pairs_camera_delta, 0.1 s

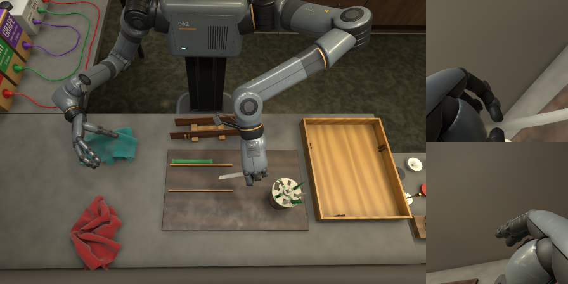R -347 18 817, 80 53 29, -23 71 -67, 96, tips 17 -13 122, 29 106 123, 6 107 125, -18 107 121. L 121 93 744, 28 50 82, 0 -85 52, 2, tips 17 -32 108, 25 -55 109, 6 -45 65, -13 -42 58. Base. Camera 945, 2 -41 -91

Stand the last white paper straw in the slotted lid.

R: position x=+0 y=+0 z=+0 | L: position x=+33 y=-22 z=-19 rotation rx=-1.9 ry=+8.7 rz=-4.0 grip=-2 thumb thumb_x=+1 thumb_y=-5 thumb_z=-2 index index_x=+0 index_y=+5 index_z=-3 middle middle_x=+0 middle_y=+0 middle_z=+0 ring ring_x=+0 ring_y=+0 ring_z=+0 | base forward=+0 left=+0 turn_left=+0.0
